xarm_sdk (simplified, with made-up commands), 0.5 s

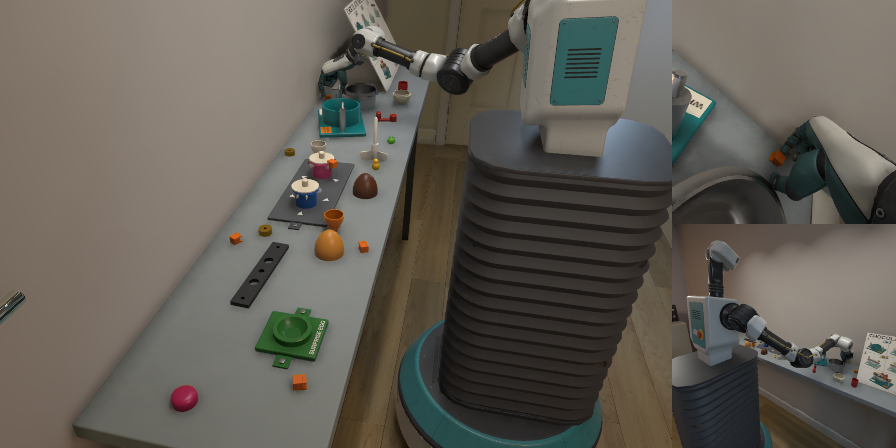R 617 -534 819, 13 -11 -99, 99 6 12, 18, tips 15 23 124, 15 70 125, 7 43 74, -10 40 66, -21 39 59. Base. Camera 217 1096 1403, 19 -82 -55, -97 -23 0
arm.set_servo_cartesian([616.5, -534.4, 819.1, 172.9, 6.9, 92.6])
arm.set_gripper_position(161)
arm.move_thumb(14.6, 23.4, 124.1)
arm.move_index(14.8, 70.0, 125.3)
arm.move_middle(6.7, 43.2, 74.1)
arm.move_ring(-9.8, 40.5, 66.0)
arm.move_little(-21.5, 38.9, 59.3)
base.move(0.0, 0.0, 0.0)

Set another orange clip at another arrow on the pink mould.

arm.set_servo_cartesian([617.4, -533.8, 816.8, 172.9, 6.9, 92.6])
arm.set_gripper_position(97)
arm.move_thumb(14.5, 28.2, 124.1)
arm.move_index(14.8, 65.0, 125.2)
arm.move_middle(6.6, 43.4, 73.6)
arm.move_ring(-9.9, 40.5, 66.0)
arm.move_little(-21.5, 39.0, 59.5)
base.move(0.0, 0.1, 0.0)
